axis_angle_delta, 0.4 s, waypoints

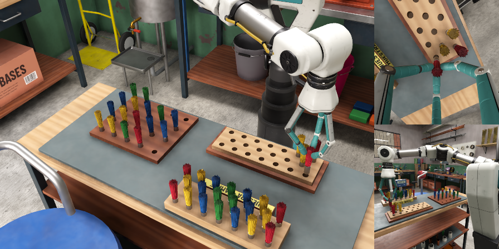R 550 232 975, -1 2 -100, -43 90 3, 14, tips 0 -13 198, 12 8 199, -11 6 199. Base. Camera 1303 336 1659, -66 -40 -63, -47 88 -6

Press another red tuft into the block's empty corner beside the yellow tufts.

position: 0.0 -0.2 -0.1; gripper: 1.2; thumb: 0.0 1.7 -0.6; index: -2.7 -1.4 -1.2; middle: 2.5 -1.6 -1.2
base: 0.0 0.0 0.0
